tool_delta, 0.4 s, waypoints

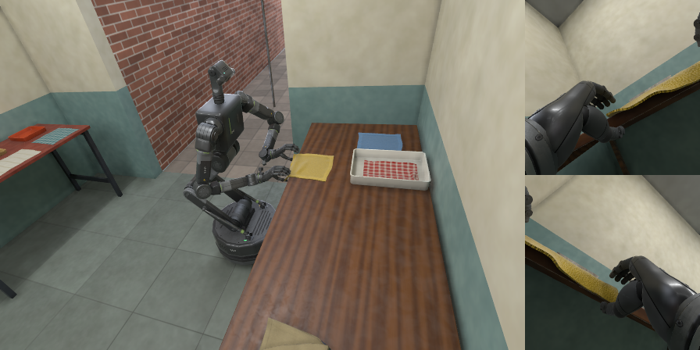R 11 988 1347, 91 34 -24, 32 -94 -11, 53, tips 15 13 125, 21 81 125, 4 81 126, -12 81 122, -28 83 110. L 79 986 1553, 88 34 -34, -32 94 11, 52, tips 15 -13 124, 21 -81 126, 4 -81 125, -12 -81 122, -27 -83 109. Base. Camera 986, -8 58 81, 99 13 0

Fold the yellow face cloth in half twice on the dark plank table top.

R500504509500499500492t500505499i500498500m500498500r500495500l500496500 L499495504500500500490t501491499i500504500m500502500r500504500l500504500 B500500500
